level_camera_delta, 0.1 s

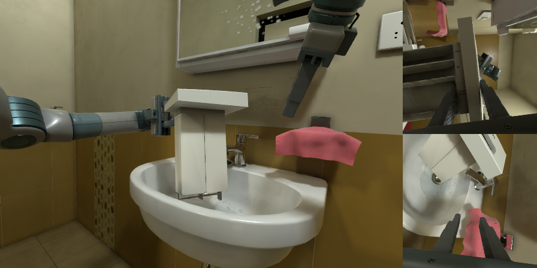R 199 -37 419, 2 76 64, 44 -59 68, 42. L -31 -24 531, 74 -18 -65, -8 -98 18, 45. Camera 299, 0 9 100, 100 -4 0

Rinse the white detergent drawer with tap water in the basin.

R500500500 L501498498500500499490
